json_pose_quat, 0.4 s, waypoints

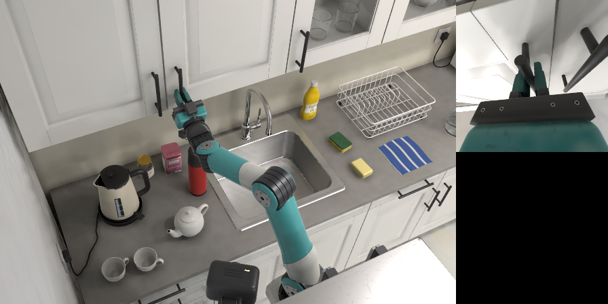R 836 38 676, 94 1 34, -1 100 0, 12. Camera -291 448 1784, 58 -30 -76, -43 -90 3
{"arm": {"position": [0.836, 0.038, 0.676], "rotation": [0.820, -0.004, 0.573, 0.005], "gripper": 0.012}}

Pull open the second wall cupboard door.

{"arm": {"position": [0.774, 0.026, 0.677], "rotation": [0.818, -0.045, 0.570, 0.065], "gripper": 0.000}}
